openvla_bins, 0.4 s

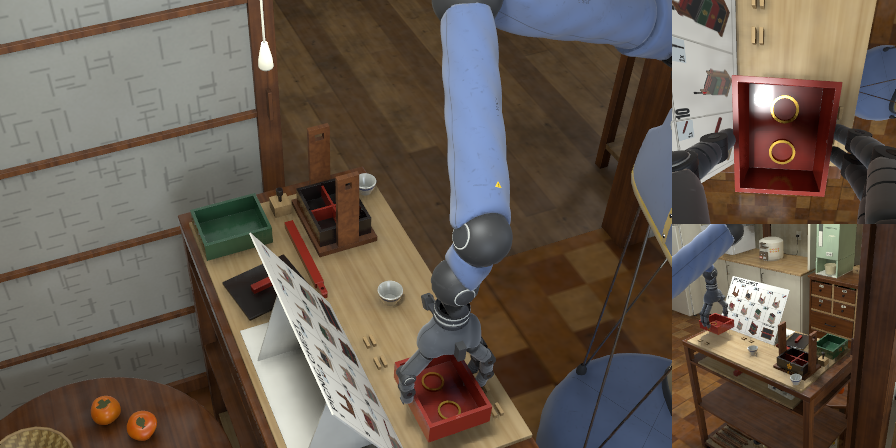R 190 281 1658, 1 72 70, 93 -25 26, 114, tips 0 -70 177, 15 67 178, -15 67 178. Base. Camera 1478, -1 -71 -70

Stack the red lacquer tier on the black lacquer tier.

111 64 125 128 128 128 166 128 126 128 128 130 128 128 130 128 128 128 128
